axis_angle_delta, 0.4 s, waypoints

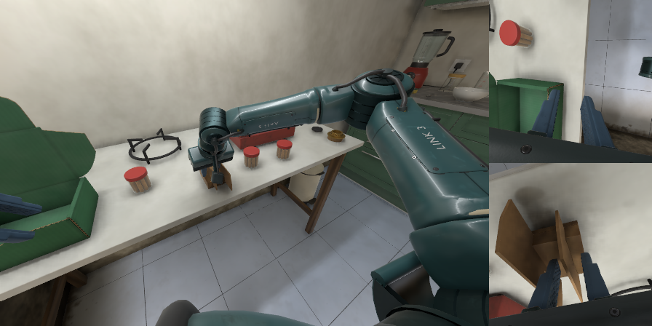R 532 -59 52, 46 8 -88, -17 98 0, 28. L 351 228 166, 41 -14 -90, -91 0 -41, 28. Base. Head -19 36. Camera 112 -29 373, 77 -27 -58, -33 -94 0

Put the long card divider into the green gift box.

right position: 0.0 0.0 0.0; gripper: 0.0
left position: 0.0 -0.1 0.0; rotation: 0.57 0.15 -0.81 0.5
base: 0.0 0.0 0.0
head: 0.6 0.0
